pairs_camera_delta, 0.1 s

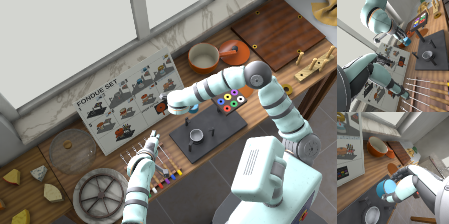R 98 -31 1537, 4 44 90, 67 -68 30, 42, tips 12 11 104, 18 65 105, 3 65 105. L -48 133 1403, 7 25 97, -13 96 -24, 81, tips 13 10 103, 18 -89 104, 3 -90 105. Base. Camera 1558, -5 -44 -90

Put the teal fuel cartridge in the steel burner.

R: position x=+9 y=+49 z=-10 rotation rx=+0.3 ry=+4.0 rz=+6.9 grip=-15 thumb thumb_x=+1 thumb_y=+13 thumb_z=-1 index index_x=-1 index_y=-9 index_z=-1 middle middle_x=+0 middle_y=-5 middle_z=-1 | L: position x=+0 y=+0 z=+0 | base forward=+0 left=+0 turn_left=+0.0
